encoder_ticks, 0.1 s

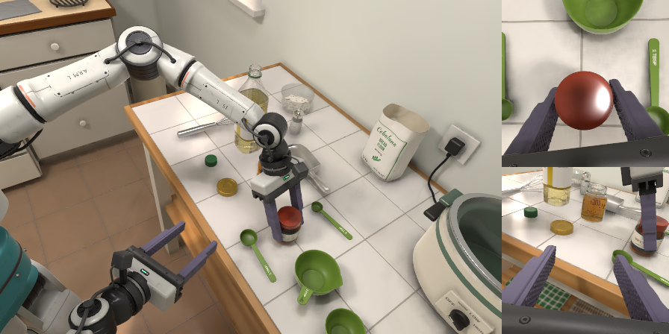R joints 87 7 -113 103 -14 -28 -75, 427 246 76, 34 89 -30, 94 -35 1, 77. L joints -67 134 44 70 -52 49 -30, 625 351 37, 32 -23 -92, -59 -80 0, 63. Torso joints 385. Camera 577 -125 721, -8 69 -72, 98 20 7
3034,2128,758,3216,1885,1733,1195,77,1290,3570,2545,2849,1457,2605,1708,63,385

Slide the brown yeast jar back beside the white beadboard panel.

3034,2128,758,3216,1885,1733,1194,77,1290,3569,2545,2850,1456,2604,1708,91,385
